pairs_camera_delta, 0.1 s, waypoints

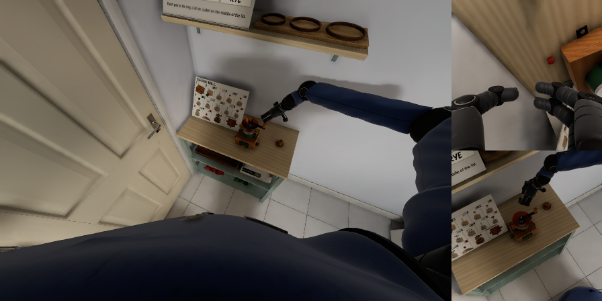R 301 -234 1057, -19 11 98, -87 45 -22, 26, tips 0 -25 159, 15 23 160, -15 24 160. Base. Camera 931, 0 -52 -86

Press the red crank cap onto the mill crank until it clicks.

position x=-8 y=+6 z=+12 rotation rx=-8.3 ry=+1.8 rz=+15.4 grip=-1 thumb thumb_x=+0 thumb_y=+0 thumb_z=+0 index index_x=+0 index_y=-1 index_z=-1 middle middle_x=+0 middle_y=+0 middle_z=+0 | base forward=+0 left=+0 turn_left=+0.0
